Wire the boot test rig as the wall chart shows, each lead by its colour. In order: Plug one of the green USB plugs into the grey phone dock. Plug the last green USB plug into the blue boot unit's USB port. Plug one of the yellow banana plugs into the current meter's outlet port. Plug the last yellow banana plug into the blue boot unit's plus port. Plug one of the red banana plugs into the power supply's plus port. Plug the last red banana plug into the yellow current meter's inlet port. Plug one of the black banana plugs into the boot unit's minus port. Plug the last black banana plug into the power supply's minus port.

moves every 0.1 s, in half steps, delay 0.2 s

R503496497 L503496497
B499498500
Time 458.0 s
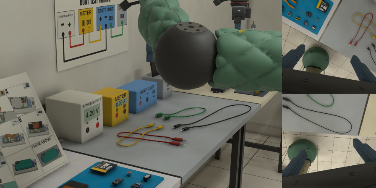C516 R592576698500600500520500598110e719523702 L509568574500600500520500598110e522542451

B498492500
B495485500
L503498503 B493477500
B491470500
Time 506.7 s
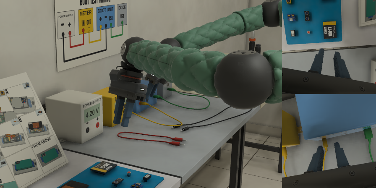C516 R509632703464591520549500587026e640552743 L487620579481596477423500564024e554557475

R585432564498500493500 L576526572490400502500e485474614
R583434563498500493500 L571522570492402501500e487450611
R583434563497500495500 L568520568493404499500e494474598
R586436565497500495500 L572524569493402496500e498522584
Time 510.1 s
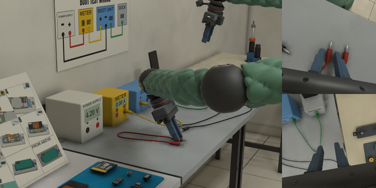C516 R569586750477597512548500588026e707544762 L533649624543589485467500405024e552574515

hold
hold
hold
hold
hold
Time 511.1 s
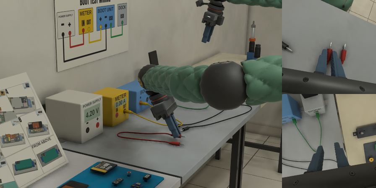C516 R569586750477597512548500588026e707544762 L531645625542589484465500406011e551572515

L452480503500588500500
L448486502500602500500
L445486502499606502500
L443488501500606503500
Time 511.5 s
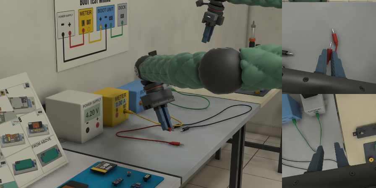C516 R569586751477597512548500588026e707544762 L522640626529589465422501437011e552565527

L443488501502608501500
L442490500500608500500
L445490502500606500500e500464503
Re487494499 L446494503502606501500
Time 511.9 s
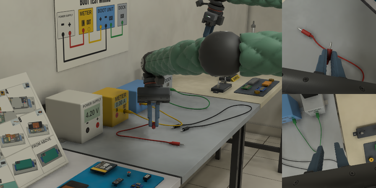C516 R569586750477597512548500588026e707544762 L510638627496589455401500510011e552557534

L444494504502608501500
L444498504500608500500
R503496497 L445500502500604500500
L445500502501606498500
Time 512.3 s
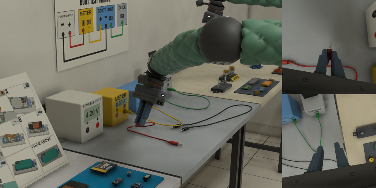C516 R569586750477597512548500588026e707543762 L497637628465589471437500578011e551548529

L445498502501604498500
L448500502502594501500
L449502503502586501500
L447506506501564498500
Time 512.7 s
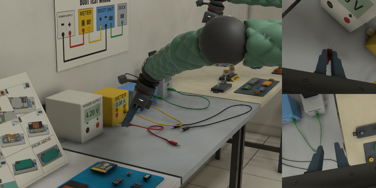C516 R569585750477597512548500588026e707543762 L485638629455589503508501600011e550546515

L445508508501540498500
L458510506502520501500
L473506503
L492500501
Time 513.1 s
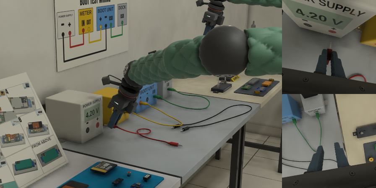C516 R569586751477597512548500588026e707543762 L474640630461589521547500588011e549551510

hold
hold
hold
hold
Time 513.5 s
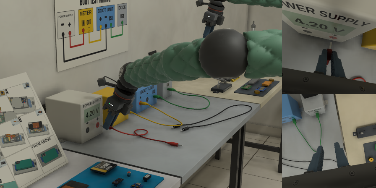C516 R569585750477597512548500588026e707544762 L471641631460589522549500587011e550552510

hold
L501496498
L503496500
hold
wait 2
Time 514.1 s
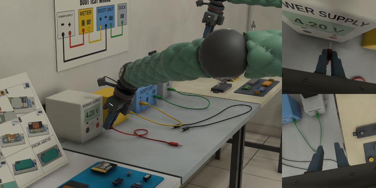C516 R569586750477597512548500588026e707543762 L471641631460589522548500587011e549553511

L498496499498500499500
L496496502498500496500
L495496503
L493496502
L492496501
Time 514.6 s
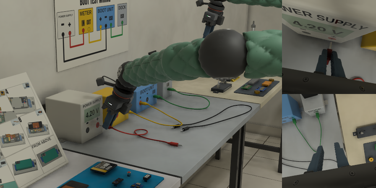C516 R569586750477597512548500588026e707543762 L471641632462590521549500587011e550553512

L493496502
L492496503
L492496503
L492496503
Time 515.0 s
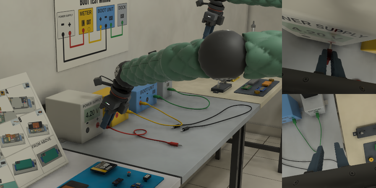C516 R569586750477597512548500588026e707543762 L469641633462590521549500587011e550554514

L492496503
L490496505
L490496502
L490496502
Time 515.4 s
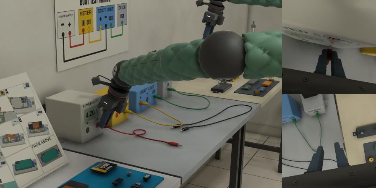C516 R569585750477597512548500588026e707543762 L467641634462590521548500587011e550554516

L489496504
L488496505
L486496507
L488496505
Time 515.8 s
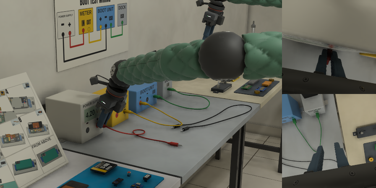C516 R570585750477597512548500588026e707543762 L466641634463590521549500587011e550555518

hold
hold
L489496504502500504500
hold
hold
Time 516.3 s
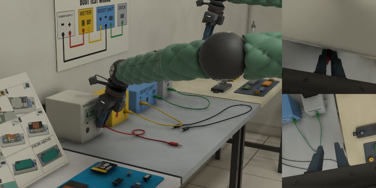C516 R569585750477597512548500588026e707543762 L465641635463591520548500587011e550556519

R498502485502510501500 L493496502
R492508469502522501500 L498496499
R485516441502538501500 L500496497
R478524416502554501500 L503496497502500501515
R472532396503568503500e407486490
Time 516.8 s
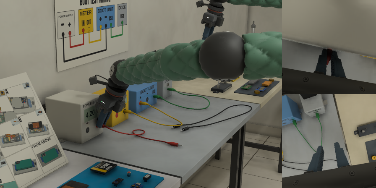C516 R568587748478596514555500584026e705543762 L465641635463591520548500587011e550555519

R472534393505574504500 L503494497
R470536386505578504500 L508482494
R470538386504578501500 L513466488
R470538389503576500500e361496461 L513454464500500500500
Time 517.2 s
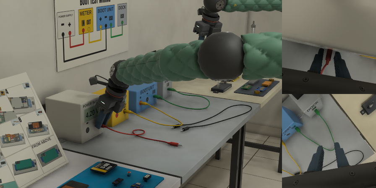C516 R562594728486596525586500550026e689541760 L465641635463590521548500587026e550555518

R470538389504576501500e362500454 L511448435498500499500
R471538387504578501500e368506448 L501450405497500495500
R470538389503576500500e373514442 L493458387497500492500e501484429
R469538387504578498500 L488462375497500492500
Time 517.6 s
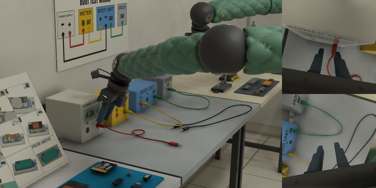C516 R555603704502595532600500495026e662539753 L467633627462590520548500588026e549549509

R469538387504578498500 L488460375497502492500
R470540389504578498500 L489468373495500490500
R470538389503578497500 L488462375495500493500
R469538387503578497500 L489460376495500493500
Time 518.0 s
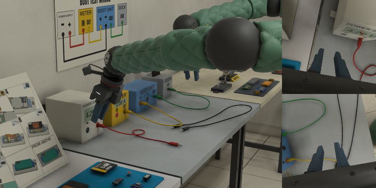C516 R548612681520594529582500443026e638543741 L465625603468593518549500587026e551543489

R469540387503578497500e415536430 L488464377495500493500
R469540387501578498500e426536433 L488466380495500493500e516496445
R469538387501578498500e435542438 L490468387495500493500e517498451
R470538389500578497500e442548441 L491470404495500493500e513502464
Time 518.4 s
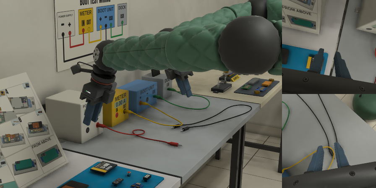C516 R541621658536592514538500407026e620550728 L462618577472595515549500587026e555540470

R470540391498576496500 L494478428497500495500e507506480
R469540396498570496500 L495482451e501506493
R474538405498558499500 L498488472498500499500e498504506
R479534423500540500500 L502494489e494512513
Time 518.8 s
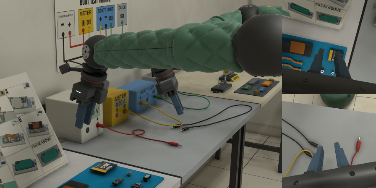C516 R534630633541591492482500402026e609557717 L459612556477596513549500587026e560537458

R484528443499522502500 Le490512520
R489518461499510502500
R497514479
R499502492
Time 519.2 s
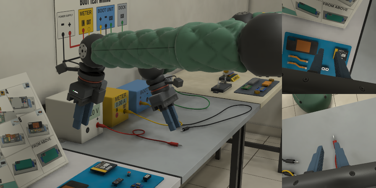C516 R529637616538590480453500412026e603563709 L459611552477597512549500587026e561537456

hold
hold
hold
hold
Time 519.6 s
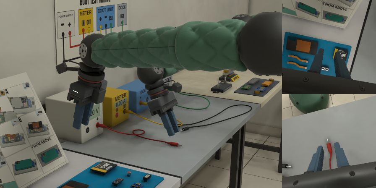C516 R528640613537591479451500413026e602564707 L459611552477597512549500587026e561536456

R503498503
R503498505 L503496503
hold
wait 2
R503508500500496500500
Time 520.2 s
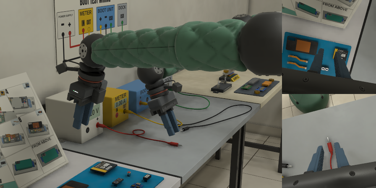C516 R528640614537591479451500413026e602564707 L459611552477597512549500587026e561536456

R504522501500494500500
R504534501500494500500 L502496501
R503538503
R502530501500498500500
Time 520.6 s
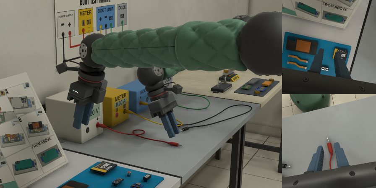C516 R528642614538590480453500411026e602566707 L459611552477597512549500587026e561536456

R502518501
R502504501
hold
R503498503500500503474
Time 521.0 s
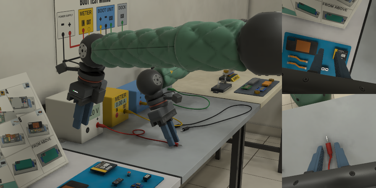C516 R528649614538590481455500411026e601569705 L459611552477597512549500587026e561536456

hold
R503496500500500500500
hold
hold
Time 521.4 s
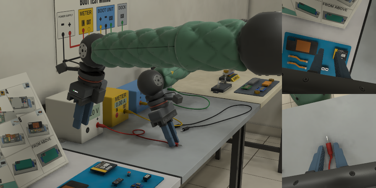C516 R529649614537591481455500411012e601569706 L459611552477597512549500587026e561536456

R502498501
hold
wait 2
R499484504
R495470509500496500500
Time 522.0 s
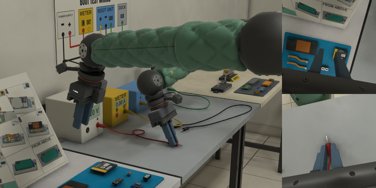C516 R528649614538591481455500411010e601569705 L459611552477597512549500587026e561536456

R488458516500482500500
R482458524500464500500
R474468533500440500500
R469478539500418500500
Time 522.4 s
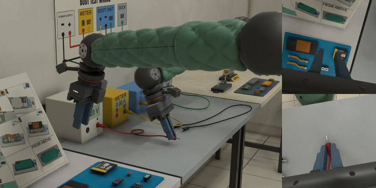C516 R526643616539591485464500407010e601566705 L459611552477597512549500587026e561536456

R464486541500406500500
R464488541502402501500
R465488543502402501500
R465486543500402500500e479472466 L504494501500500500500
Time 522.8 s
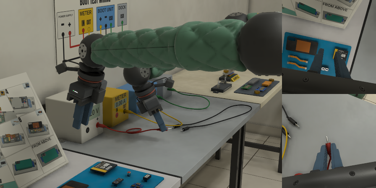C516 R519639624541591509524499403010e595562697 L459612552477597512549500587026e561536456

R465490543500400500500e487468478
R463490542499400502500
R465494543499402502500 L503496503
R465498543500402500500
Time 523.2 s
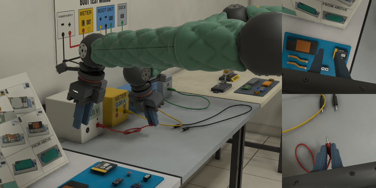C516 R511638633524591535583499445010e592554693 L459611552478597512549500587026e561536456

R462498544502400501500
R463498542499400502500
R466500542499400502500
R466498542500404500500
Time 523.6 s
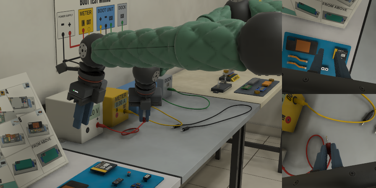C516 R502638642494591542599500515010e595548699 L459611552478597512549500587026e561536456

R464500541500412500500
R466502539500422500500e526506534
R464508541500442500500
R463510539500464500500
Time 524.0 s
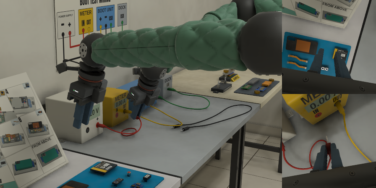C516 R494638651469591529568500574010e603545710 L459611552478597512549500587026e561536456

R471508530500482500500
R484504518
R493500508 L503496500
hold
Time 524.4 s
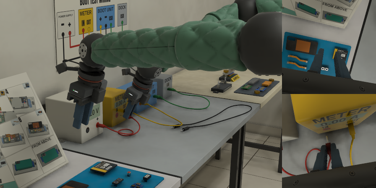C516 R487640658463591521548499588010e607546714 L459611552478597512549500587026e561536456

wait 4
R503498500
hold
hold
hold
R502498501
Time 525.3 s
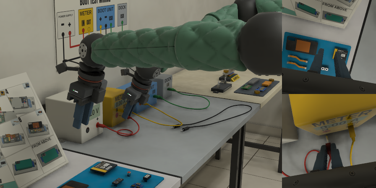C516 R486641659463591521548499587010e607547714 L459611552478597512549500587026e561536456

R499498504497500500500
R496498507
R495496509498502499500
R493496508
R492496506500500500500
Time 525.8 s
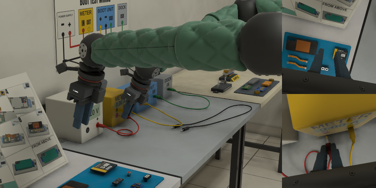C516 R486641660464591520549500587010e607547714 L459611552478597512549500587026e561536456

R493496505
R493496505
R492496506
R492498506
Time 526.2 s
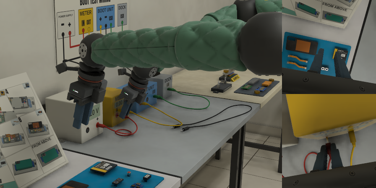C516 R484641661464591520549500587010e606548714 L459611552478597512549500587026e561536456

R492496506
R492496506
R492496506
R489498506
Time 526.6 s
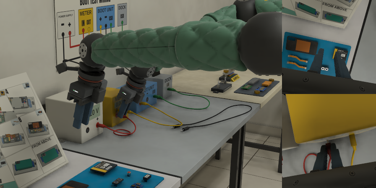C516 R482641662464591520549500587010e605548713 L459611552478597512549500587026e561536456

R486498509
R486498509
R488498508
hold
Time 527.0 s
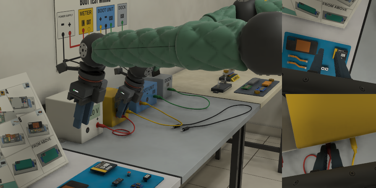C516 R481641662465592520549500587010e605549712 L459611552478597512549500587026e561537456

hold
hold
R496498505
R502498501
R504498498
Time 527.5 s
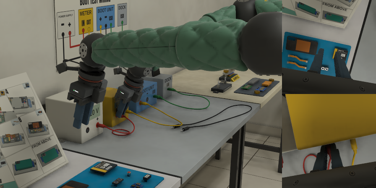C516 R481641662466592519549500587010e604549712 L459611552478597512549500587026e560537456

R505498497500500503516
hold
hold
hold
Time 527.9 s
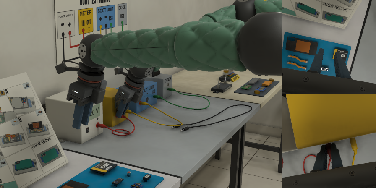C516 R481641662464591520549500587012e605548712 L459612552478597512549500587026e560537456

R504492501
R508484499
R515474495500498500500
R537466495500488500500
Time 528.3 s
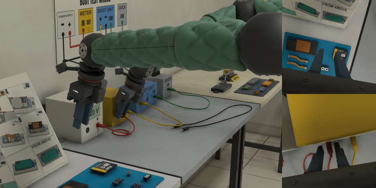C516 R481641662464591520549501587026e605548713 L459611552478597512549500587026e561536456

R561464497500476500492
R591476505500460500500
R611490510500446500500e574496573
R621500513500440500500e589496578
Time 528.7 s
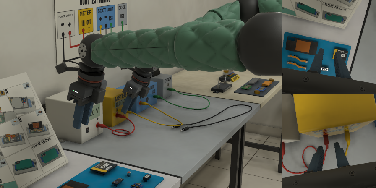C516 R488635661462591517541500591026e611544719 L459611552478597512549500587026e561536456

R623502512500438500500
R623506512500436500500
R620502512498436499500
R616508511498444499500e583510549
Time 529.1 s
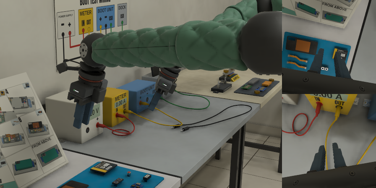C516 R513634663458591500501500600018e631542736 L459611552478597512549500587026e561537456

R606512510498454499500e570508538
R585518506500468500500
R562524502500484500500
R543524500
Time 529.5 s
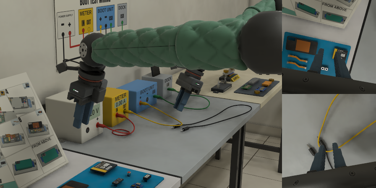C516 R537636666461591483460500592018e652543749 L459611552478597512549500587026e560536456

R526514501498498499500
R513504498
hold
hold
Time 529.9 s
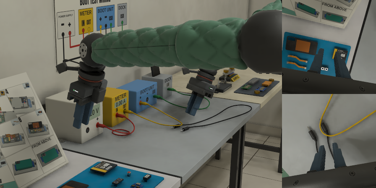C516 R546640666463591480454501589018e659546752 L459611553478597512549500587026e560536456

hold
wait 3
R501496496
hold
hold
